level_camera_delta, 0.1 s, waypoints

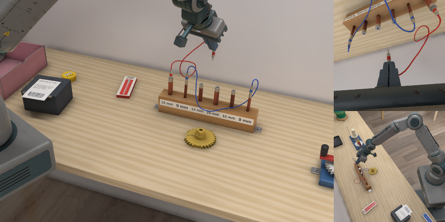R 143 504 1080, 36 80 48, -80 0 60, 0. Base. Camera 756, 1 56 83, 100 -2 0

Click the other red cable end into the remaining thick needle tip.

R511521488505498495499 B500500500
